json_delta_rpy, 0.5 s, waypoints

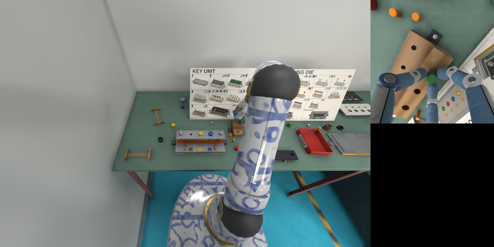R 522 -168 68, 0 0 -100, 100 3 0, 20, tips 0 -18 146, 15 9 146, -15 9 146. Base. Camera 15 151 687, 61 0 -79, 0 -100 0

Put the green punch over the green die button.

{"arm": {"position": {"x": 0.0, "y": 0.0, "z": 0.1}, "grip": 0.00, "thumb": {"thumb_x": 0.0, "thumb_y": 7.7, "thumb_z": -2.4}, "index": {"index_x": -9.4, "index_y": -5.4, "index_z": -3.8}, "middle": {"middle_x": 9.2, "middle_y": -5.7, "middle_z": -3.9}}, "base": {"forward": 0.0, "left": -0.1, "turn_left": 0.0}}
